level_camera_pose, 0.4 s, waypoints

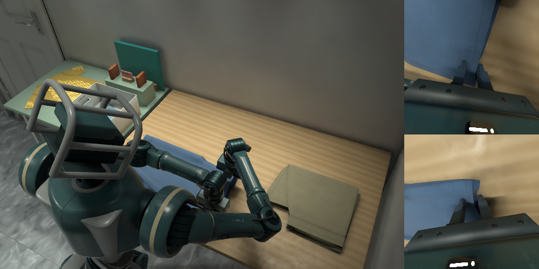R 36 1143 915, -11 99 7, 87 13 -47, 28. L -39 1144 757, -10 99 5, 88 11 -46, 25. Base. Camera 1958, -4 69 72, 100 6 0
R509786479489599507587513453028 L490786439490599505588511454025 B500500500

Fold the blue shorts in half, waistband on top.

R508787479486599508587516453020 L490787440490599504588511454017
